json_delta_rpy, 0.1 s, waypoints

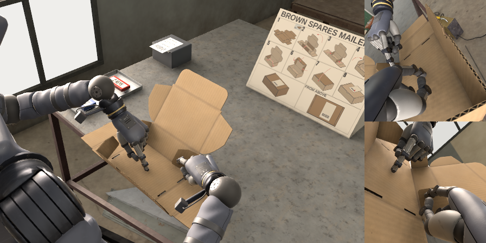R 520 -124 733, 29 36 -88, 25 87 44, 0, tips 32 78 94, 29 110 121, 5 40 64, -10 38 58, -22 38 54. L 462 63 734, 10 -1 -99, -10 99 -2, 0, tips 32 -78 95, 29 -110 121, 6 -40 64, -10 -37 59, -22 -38 54. Base. Camera -80 -682 1565, 56 56 -61, 72 -70 1

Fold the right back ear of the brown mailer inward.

{"right": {"position": {"x": -38.7, "y": -40.2, "z": 6.1}, "rotation": {"roll": -0.2, "pitch": -0.2, "yaw": -0.2}, "thumb": {"thumb_x": 0.0, "thumb_y": -0.6, "thumb_z": 0.3}, "index": {"index_x": -0.7, "index_y": -0.7, "index_z": 0.6}, "middle": {"middle_x": 0.0, "middle_y": -0.8, "middle_z": 0.5}, "ring": {"ring_x": -0.1, "ring_y": 0.0, "ring_z": 0.0}, "little": {"little_x": 0.3, "little_y": 0.0, "little_z": -0.1}}, "left": {"position": {"x": 0.0, "y": 1.6, "z": -7.6}, "rotation": {"roll": 2.2, "pitch": 0.2, "yaw": 0.1}, "index": {"index_x": -0.2, "index_y": 3.8, "index_z": 1.3}, "middle": {"middle_x": -0.1, "middle_y": 0.8, "middle_z": 0.8}, "ring": {"ring_x": 0.1, "ring_y": 0.0, "ring_z": 0.4}, "little": {"little_x": 0.4, "little_y": 0.8, "little_z": 0.1}}}
